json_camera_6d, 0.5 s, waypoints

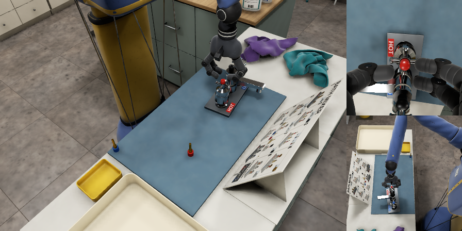R 188 -144 1079, 7 67 74, -84 -36 40, 27, tips 0 -26 159, 15 24 160, -15 24 160. Camera 885, -7 -67 -74
{"arm": {"position": [0.188, -0.144, 1.079], "rotation": [-0.531, 0.651, -0.542, -0.844, -0.356, 0.400], "gripper": 0.027, "thumb": [0.000, -0.026, 0.159], "index": [0.015, 0.024, 0.160], "middle": [-0.015, 0.024, 0.160]}}

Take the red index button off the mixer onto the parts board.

{"arm": {"position": [0.190, -0.120, 1.105], "rotation": [-0.531, 0.651, -0.542, -0.844, -0.356, 0.400], "gripper": 0.027, "thumb": [0.000, -0.026, 0.159], "index": [0.015, 0.024, 0.160], "middle": [-0.015, 0.024, 0.160]}}
